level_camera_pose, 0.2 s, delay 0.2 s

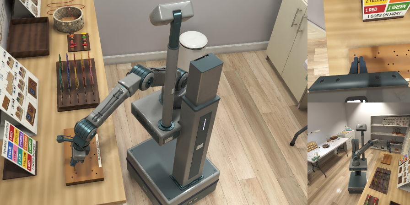R -303 1351 940, -33 94 -6, -19 -1 98, 4. Base. Camera 1458, 3 71 70, 100 -4 0
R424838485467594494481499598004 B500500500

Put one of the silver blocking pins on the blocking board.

R425843485467594494481499598000
